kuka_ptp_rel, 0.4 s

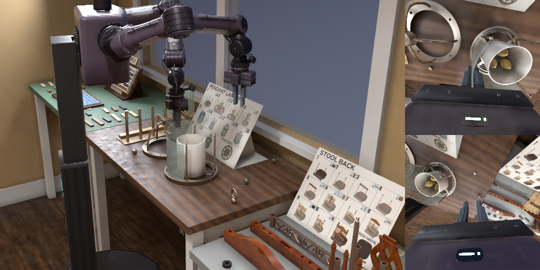R joints 128 52 -132 97 -77 21 86, 500 -334 367, 0 0 -100, 68 -73 0, 18. L joints 101 -5 -121 104 -57 2 35, 330 -56 194, 0 1 -100, 31 -95 0, 5. Torso joints 929. Base. Camera -182 -2046 990, 28 88 -38, 95 -30 0

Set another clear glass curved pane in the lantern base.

R: PTP_REL {A1 0.63, A2 -0.12, A3 0.15, A4 -0.16, A5 -0.69, A6 0.51, A7 -0.24}
L: PTP_REL {A1 0.10, A2 -0.69, A3 -1.20, A4 -0.51, A5 1.28, A6 0.12, A7 0.10}
L: GRIP(0.0)
SET_torso({t1 -5.9})
